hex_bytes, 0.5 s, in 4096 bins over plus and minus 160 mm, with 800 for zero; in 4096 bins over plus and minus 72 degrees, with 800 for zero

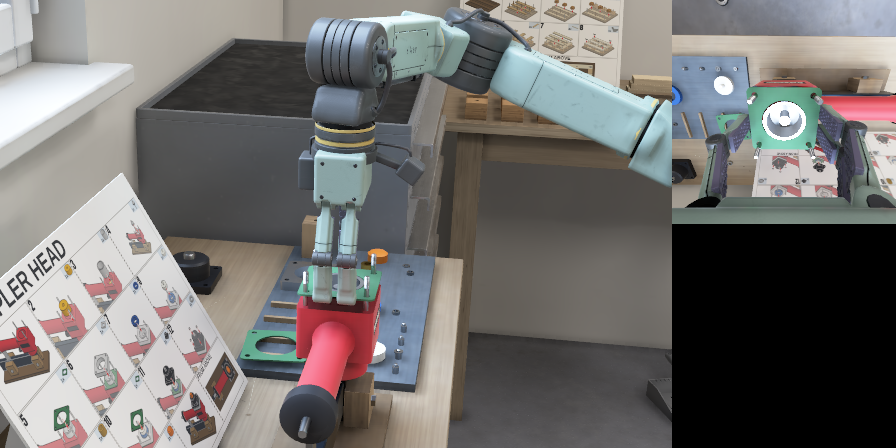R 17 452 1075, 0 100 0, -14 0 -99, 83. Base. Camera 628, 1 34 94, 100 -3 0

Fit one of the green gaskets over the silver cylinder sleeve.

7FE80F878800800800610800800800
